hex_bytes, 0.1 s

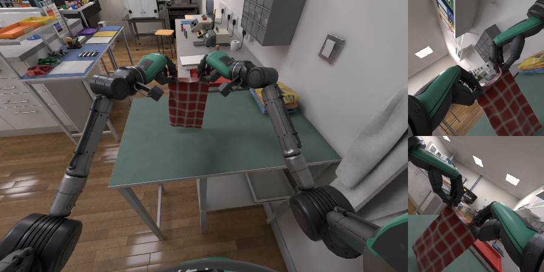R -3 267 530, -44 74 51, -49 -68 55, 0, tips 16 43 123, 22 55 126, 4 54 124, -13 49 122, -28 51 109. L -105 263 514, 29 73 62, -32 68 -66, 0, tips 16 -42 123, 22 -57 125, 5 -57 125, -13 -51 122, -28 -54 109. Base. Head -8 45. Camera 1423, 0 73 69, 100 0 0

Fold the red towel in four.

7CB82E84783B81E7FCFFF8008008008008008008008008008008008008008008007C17C984A7D5820811FFF800800800800800800800800800800800800800800800800800800800800
